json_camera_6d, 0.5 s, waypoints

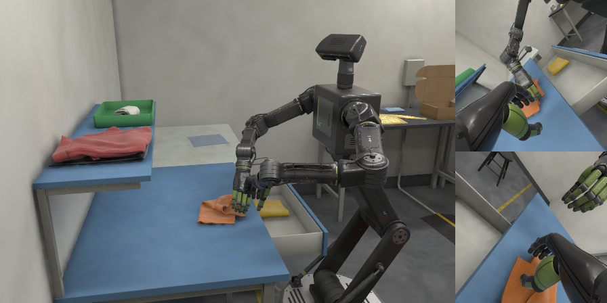R 57 220 1589, -21 92 32, 13 35 -93, 47, tips 15 16 124, 21 78 126, 4 78 125, -13 79 122, -28 81 109. L 107 175 1393, -16 84 51, 8 53 -85, 46, tips 15 -16 124, 21 -78 125, 4 -77 126, -13 -78 121, -28 -80 110. Base. Camera 1574, -1 -95 -31
{"right": {"position": [0.057, 0.220, 1.589], "rotation": [0.969, 0.153, 0.192, 0.127, 0.353, -0.927], "gripper": 0.047, "thumb": [0.015, 0.016, 0.124], "index": [0.021, 0.078, 0.126], "middle": [0.004, 0.078, 0.125], "ring": [-0.013, 0.079, 0.122], "little": [-0.028, 0.081, 0.109]}, "left": {"position": [0.107, 0.175, 1.393], "rotation": [0.985, 0.093, 0.146, 0.076, 0.527, -0.846], "gripper": 0.046, "thumb": [0.015, -0.016, 0.124], "index": [0.021, -0.078, 0.125], "middle": [0.004, -0.077, 0.126], "ring": [-0.013, -0.078, 0.121], "little": [-0.028, -0.080, 0.110]}, "base": [0.000, 0.000, 0.000]}

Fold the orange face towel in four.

{"right": {"position": [0.056, 0.244, 1.598], "rotation": [0.969, 0.155, 0.193, 0.128, 0.353, -0.927], "gripper": 0.047, "thumb": [0.015, 0.016, 0.124], "index": [0.021, 0.077, 0.126], "middle": [0.004, 0.077, 0.125], "ring": [-0.013, 0.078, 0.122], "little": [-0.028, 0.080, 0.109]}, "left": {"position": [0.107, 0.175, 1.393], "rotation": [0.985, 0.093, 0.146, 0.076, 0.527, -0.846], "gripper": 0.046, "thumb": [0.015, -0.016, 0.124], "index": [0.021, -0.077, 0.125], "middle": [0.004, -0.078, 0.126], "ring": [-0.013, -0.077, 0.121], "little": [-0.028, -0.079, 0.110]}, "base": [0.000, 0.000, 0.000]}
